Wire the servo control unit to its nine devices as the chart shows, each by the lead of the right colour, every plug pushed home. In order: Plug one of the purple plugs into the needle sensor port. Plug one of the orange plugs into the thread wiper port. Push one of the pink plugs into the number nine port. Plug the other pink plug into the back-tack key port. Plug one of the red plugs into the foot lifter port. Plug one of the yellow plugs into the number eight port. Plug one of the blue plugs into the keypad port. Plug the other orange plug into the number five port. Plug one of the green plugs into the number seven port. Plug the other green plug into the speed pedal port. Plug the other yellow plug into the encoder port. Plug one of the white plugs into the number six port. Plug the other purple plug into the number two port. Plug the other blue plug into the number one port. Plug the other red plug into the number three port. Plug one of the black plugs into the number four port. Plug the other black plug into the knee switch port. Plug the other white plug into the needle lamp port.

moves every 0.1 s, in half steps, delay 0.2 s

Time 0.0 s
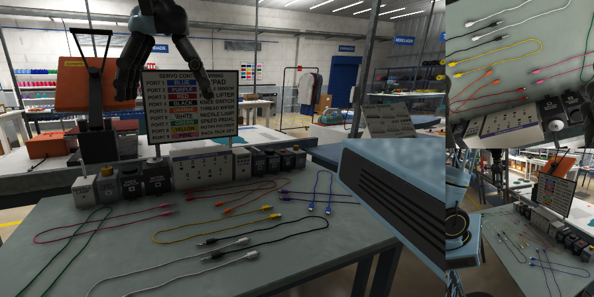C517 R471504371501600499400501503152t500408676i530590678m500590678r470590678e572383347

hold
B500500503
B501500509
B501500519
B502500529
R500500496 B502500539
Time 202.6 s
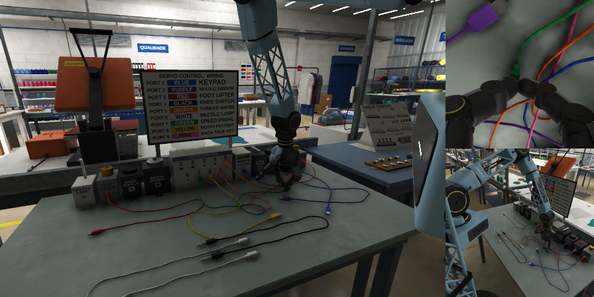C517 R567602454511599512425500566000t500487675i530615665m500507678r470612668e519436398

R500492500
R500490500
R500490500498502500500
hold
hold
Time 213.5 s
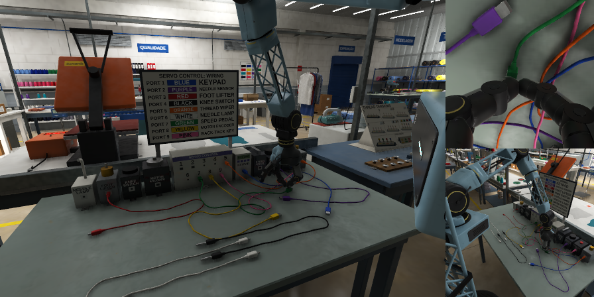C517 R568602453511599511428500569000t500488674i530601674m500507677r470601673e519436397

R503502496t500498501m500503501
R503502496t500498501
R503502496500500502500t500499501i500506495m500500501r500506495
R503502496t500500501m500499500
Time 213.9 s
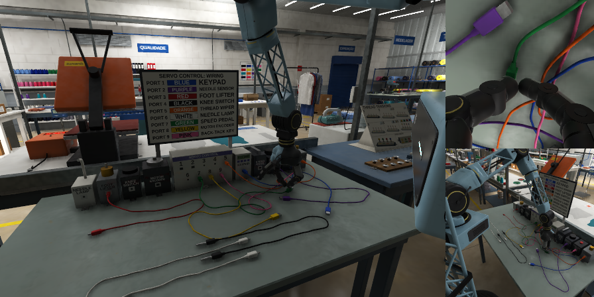C517 R569602452511599511428500569001t500486675i530621660m500510678r470622660e519435398

R505502493t500501501
R503502494t500499500m500497499r500499501
R503502496t500503498i500495504m500492496r500495504
R503502496t500506497i500493506m500487494r500493506
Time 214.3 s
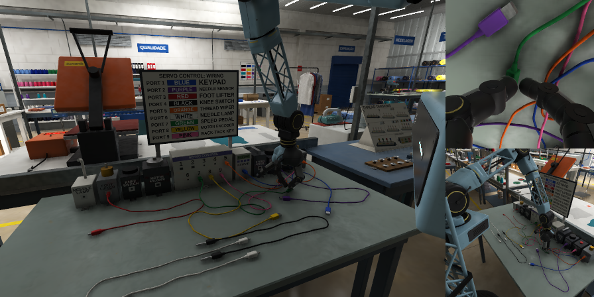C517 R569602451510599511428500569000t500485676i530625657m500509678r470625657e521435398

R505502495t500507497i500493506r500493506
R505502495t500501500i500492506m500498500r500492506
R505502495500502500500t500499500i500492506m500499500r500492506
R503502496i500492506m500499500r500493505
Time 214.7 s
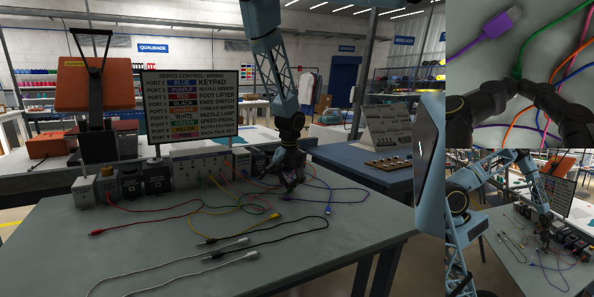C517 R570602450510599511428500569000t500486675i530618663m500505676r470618663e521434399

R503502496t500502499m500496498r500495503
R503502494t500506498i500496502m500492496r500496503
R505502493t500507497i500496502m500489495r500494504
Ri500495503r500492505
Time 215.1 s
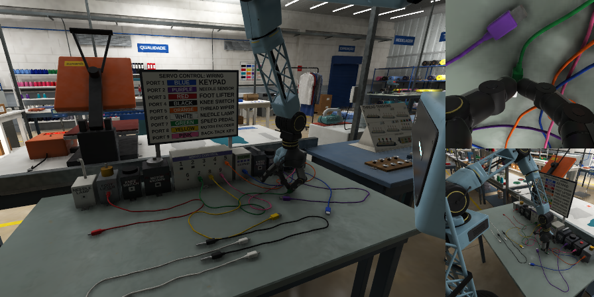C517 R571603450510599511428500570000t500485675i530610668m500506677r470610668e522434399

Rt500507498i500492505r500494503
Ri500492504r500496502
Rr500496502
Ri500496502r500495502
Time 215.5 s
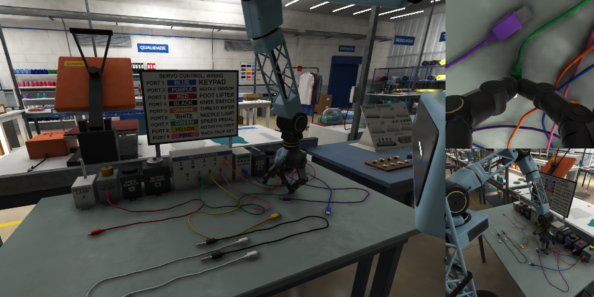C517 R572603449510599511428500570000t500486674i530605672m500505677r470603673e522434399

Ri500495502r500495502
R500500500r500496502
R500494500r500497501
R500488500502498500500m500489495
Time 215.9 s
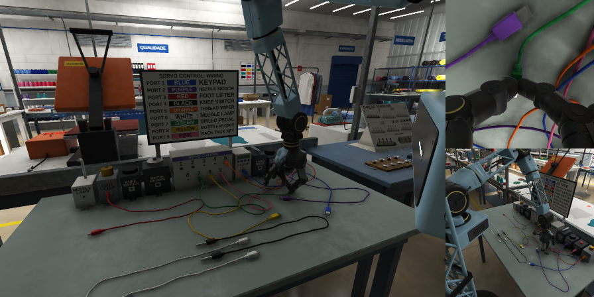C517 R572603449511599511428500570000t500487675i530598675m500505677r470597675e522434399

R500488500
hold
hold
hold
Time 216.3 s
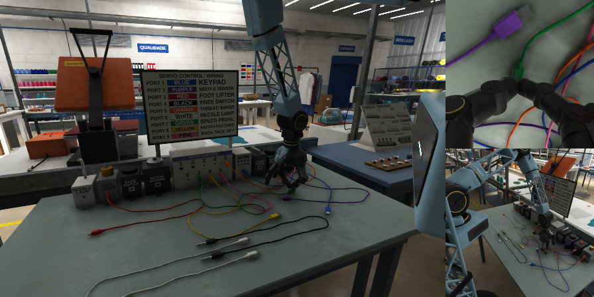C517 R572601449510599512428499569000t500487675i530595676m500505677r470594676e523432399

hold
Rt500505498i500503499m500492496r500503499
Rt500498500i500513493m500502499r500513493
Rt500491501i500521488m500513501r500525485
Rt500489501i500526483m500516501
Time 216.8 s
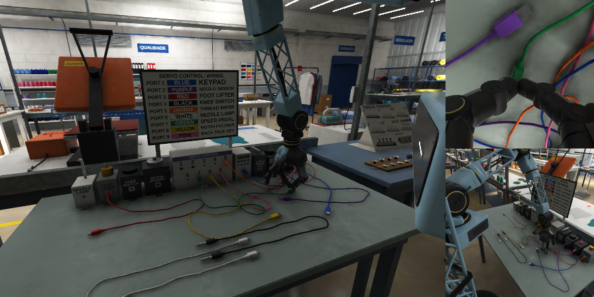C517 R572601449511599512428499569000t500487675i530596675m500506677r470596676e522432399

Rr500515490
Ri500510492r500510492
Rr500506495
hold
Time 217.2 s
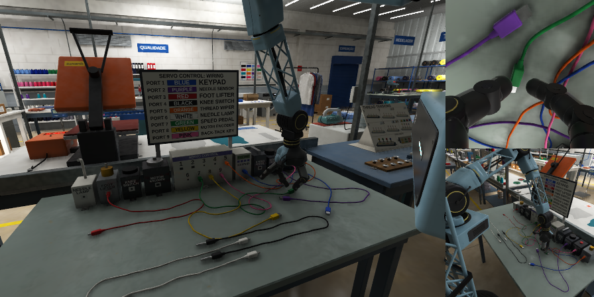C517 R572601449511599512428499569018t500478676i530622660m500519678r470619662e522432399

Rm500501500
hold
hold
R502498498498502500500t500504500m500497500
R503496494498504500500t500505500m500496500
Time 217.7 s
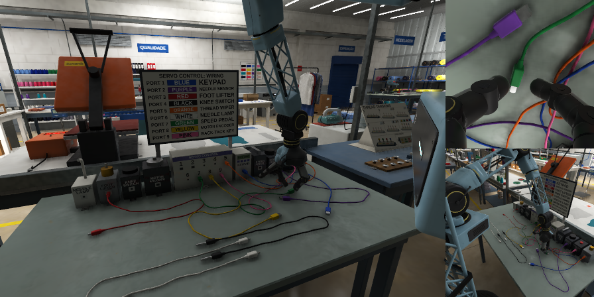C517 R572601449511599512428499569023t500476676i530625657m500522678r470624657e522432399

R505498491500506500500t500505500m500496500
R507500491500506500500t500505500m500495500
R507502491500506500500t500505500m500496500
R507502491498506500500t500505500m500495500
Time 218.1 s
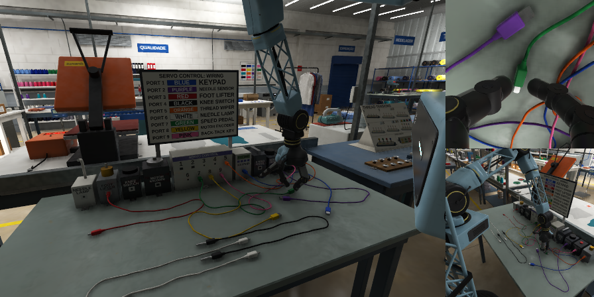C517 R572601447511599511430500572014t500481676i530625657m500518678r470624657e522432399

R503500494t500505500m500495500
Rt500505500m500495500
R500500498t500505500m500495500
Rt500505500m500495500
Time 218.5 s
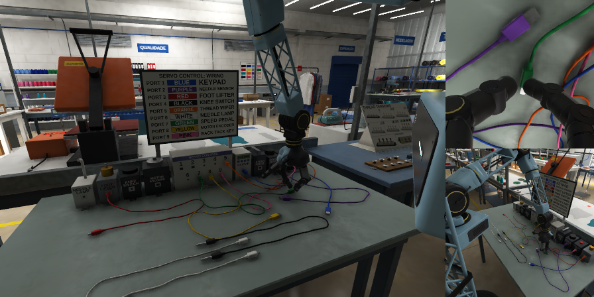C517 R573601446511599510432500574004t500486676i530625657m500513678r470624657e523432399

Rt500501500m500499500
Rt500504499i500499501m500494498r500498502
Ri500495504r500494505
Rt500507497i500494505m500490496r500493506
Rt500504498i500493506m500495498r500493506
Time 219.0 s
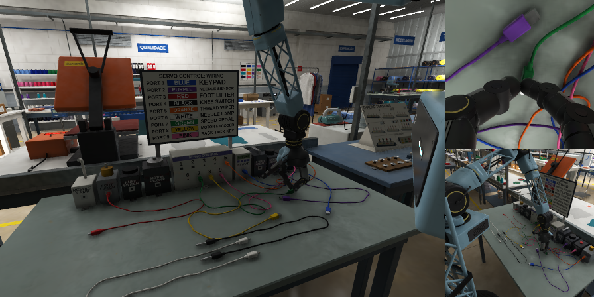C517 R573601446511599510432500573000t500489676i530624658m500509678r470624658e522432399

Ri500493505r500493505
Rt500503499i500495504r500496503
Ri500498501m500496498r500499501
R500502500i500497502r500498501
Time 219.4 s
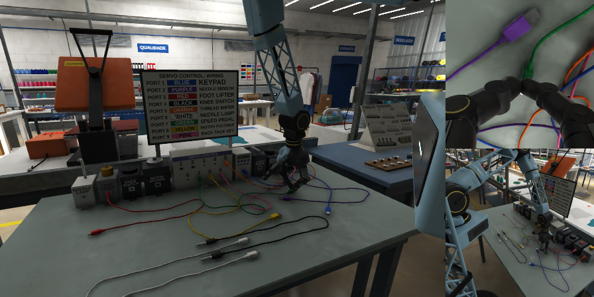C517 R573601446511599510432500573000t500490676i530617664m500509678r470616664e522432399

R500506500502500498500i500498501r500499501
R502508500t500502498i500497502r500500499
R500508500r500499500
Rr500500499
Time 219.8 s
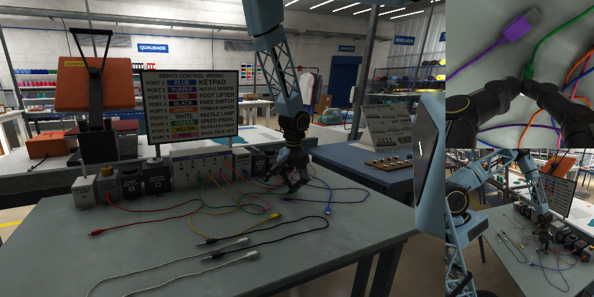C517 R573602446512599511432500573000t500490676i530612667m500509678r470614666e522433399

Rm500497499r500497502
R502504500
hold
Rt500502499
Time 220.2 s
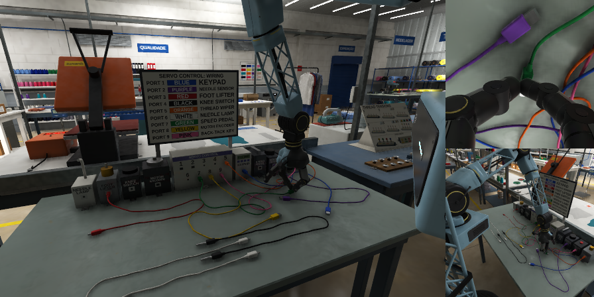C517 R573602446512599511432500573000t500489675i530611668m500509677r470612667e522433399

R500504502
R498504502
R497502504
R497502506m500499500
R497502506t500502499
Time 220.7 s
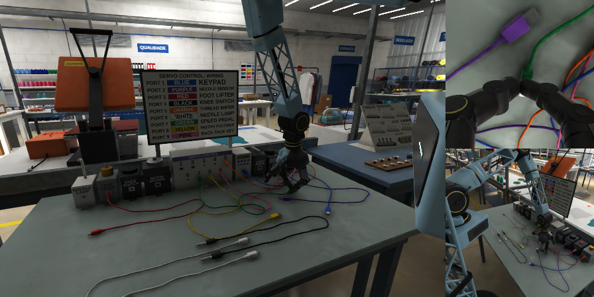C517 R573602446512599511432500573000t500489675i530611668m500508677r470610668e522433399

R497502506
R497504506
R497504504
R497502504t500502499
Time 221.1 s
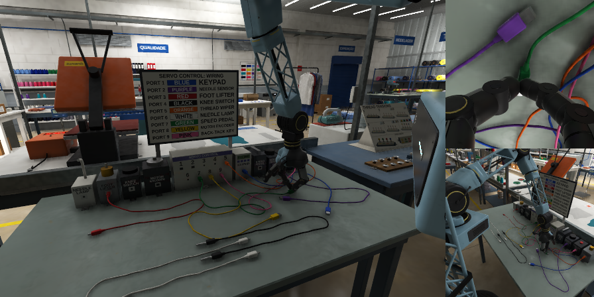C517 R573602448512599511432500573000t500488675i530611668m500508677r470610668e521434399

R495502507
R495504507
R497504504
R496504502t500501499
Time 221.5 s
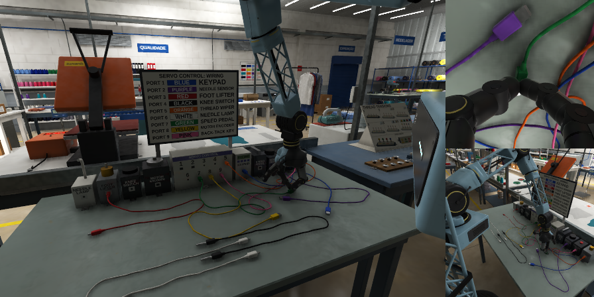C517 R572602448512599511432500573000t500488675i530611668m500508677r470610668e521434398

R496504502m500499500
hold
R498502500
hold
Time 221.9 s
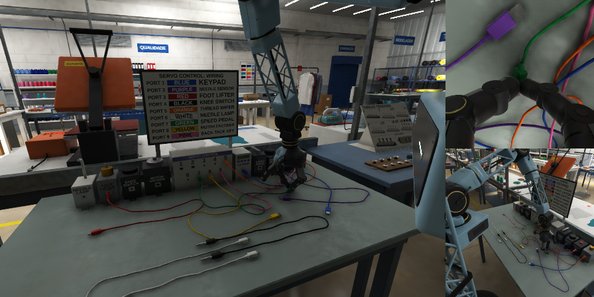C517 R571602450512599511432500574000t500488675i530611668m500509677r470610668e520435398

Rt500502500
hold
R498500502
R497500504t500502499
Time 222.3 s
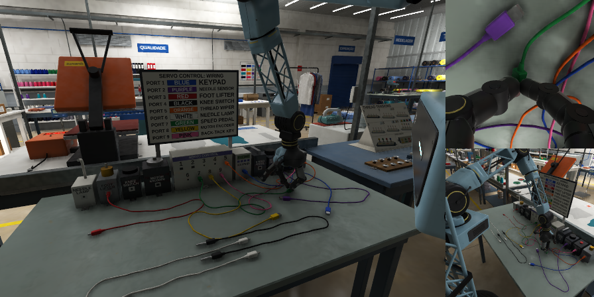C517 R571602450512599511432500573000t500488675i530611668m500509677r470610668e520435398

R495500507500500502500m500498499
R495500507t500505498m500493497
R497500506t500507498i500496502m500491497r500497502
R497500506i500494503m500490496r500494504
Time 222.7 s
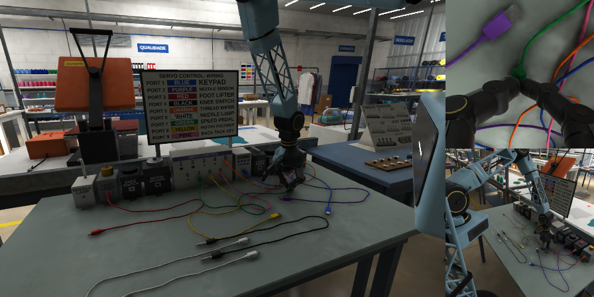C517 R570602450512599511432500574000t500489675i530611668m500509677r470610668e520435398

Rt500508497i500493504m500489495r500493504
Rt500508497i500492504m500488495r500493504
Rt500508497i500493504r500494503
Ri500493504r500494503
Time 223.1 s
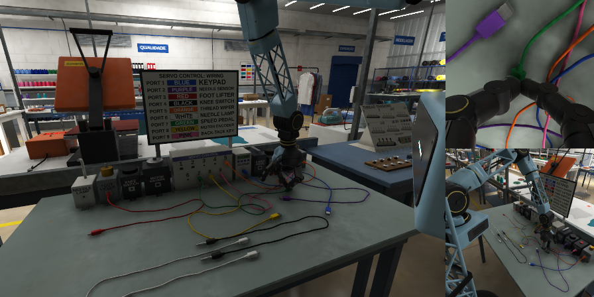C517 R570602452511599511432500573000t500490675i530605671m500508677r470605671e520436398

R498498500t500509497i500495503m500487495r500494503
R496494502i500496502r500495502
R495490507498498500500
R495488509t500503499i500495502m500496498r500494502
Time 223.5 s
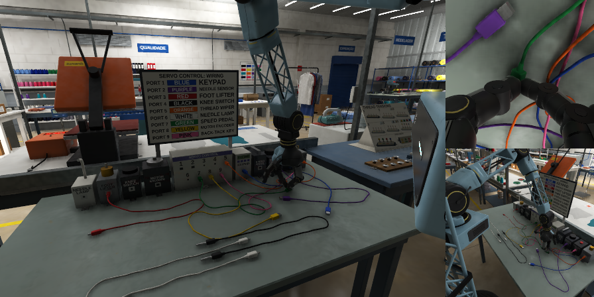C517 R569602452511599511432500573000t500490675i530597675m500508678r470597675e519435398

R497488508t500501499i500503498m500497499r500504498
R499490504i500509496r500510496
Ri500512494r500513494
Ri500510495r500510495
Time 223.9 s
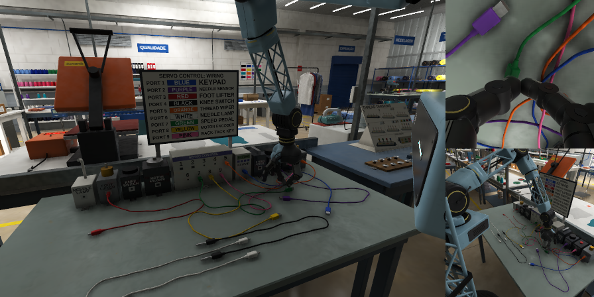C517 R569600453511599510432500573000t500490676i530594677m500509678r470593676e518435397

Ri500507496r500506496
R500502500i500505497r500504497
R500504500r500503498
R500508500500502498500
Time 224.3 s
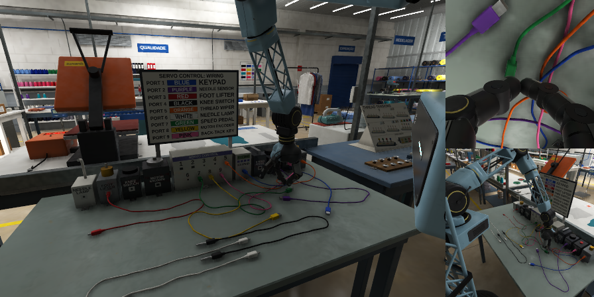C517 R569599453511599510432500573000t500489676i530608670m500509678r470608670e518435396

R500510500502504498500i500501499
R498510500502504500500
R500510502m500497499
R502508502500502500500
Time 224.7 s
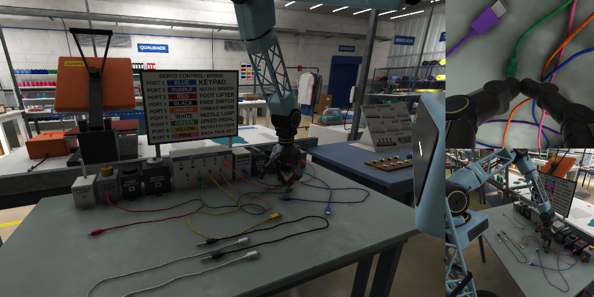C517 R568601453512599510433501574000t500489676i530609669m500509678r470610668e517436396

R500508500500504500500t500503499i500501499m500495498r500501499
Rt500505497i500498501m500490495r500498501
Rt500507497i500493504m500488494r500494504
Rt500506497r500492505
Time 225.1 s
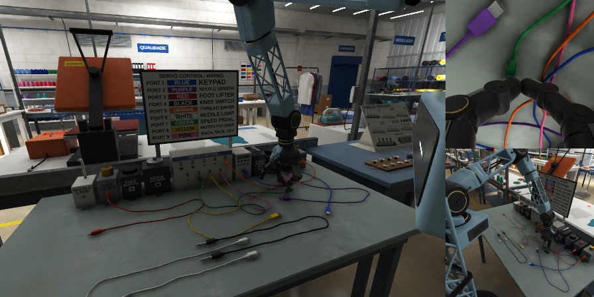C517 R569602453512599510435500576000t500490675i530610668m500509678r470610668e517437397

R498506500i500493504m500490495r500492505
Rt500503498i500491504m500494497r500492505
Rt500501499i500494504m500496498r500495502
Rt500504498i500497502m500492496r500499500
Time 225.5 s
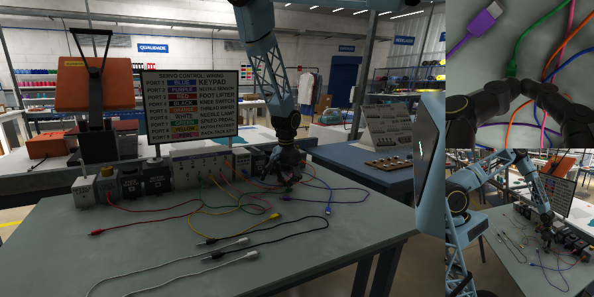C517 R569602453512599510435500576000t500490674i530603672m500508677r470603672e517438397

Rt500505497i500498501m500491495r500500499
R501504496m500491496r500498501
Rt500504498i500498501m500492496r500496502
R503502494t500498500i500495502m500501500r500492503
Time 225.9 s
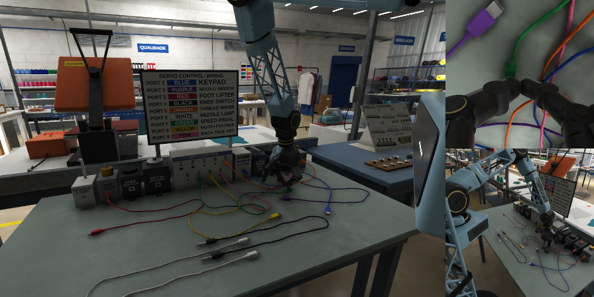C517 R569602453512599510435500576000t500490674i530597675m500508676r470599674e517438397

R503502494t500490502i500529482m500507502r500528482
R503504494t500494502m500504502
R503504494t500494502m500503502
R505504493t500495502m500500501
